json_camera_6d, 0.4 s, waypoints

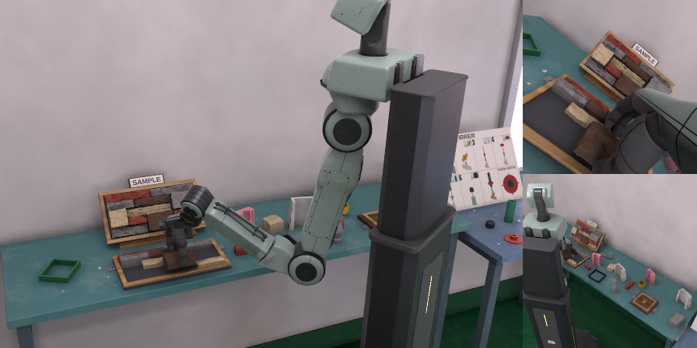R -249 234 1823, -4 90 43, -41 -40 82, 51, tips 20 19 149, 31 89 150, 8 89 150, -14 52 67. Base. Camera 1802, 2 -92 -39
{"arm": {"position": [-0.249, 0.234, 1.823], "rotation": [-0.912, 0.143, -0.385, -0.409, -0.403, 0.819], "gripper": 0.051, "thumb": [0.020, 0.019, 0.149], "index": [0.031, 0.089, 0.150], "middle": [0.008, 0.089, 0.150], "ring": [-0.014, 0.052, 0.067]}, "base": [0.000, 0.000, 0.000]}

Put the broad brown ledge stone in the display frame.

{"arm": {"position": [-0.248, 0.241, 1.828], "rotation": [-0.913, 0.141, -0.383, -0.408, -0.366, 0.836], "gripper": 0.036, "thumb": [0.021, 0.043, 0.144], "index": [0.030, 0.078, 0.148], "middle": [0.008, 0.078, 0.146], "ring": [-0.014, 0.051, 0.068]}, "base": [0.000, 0.000, 0.000]}
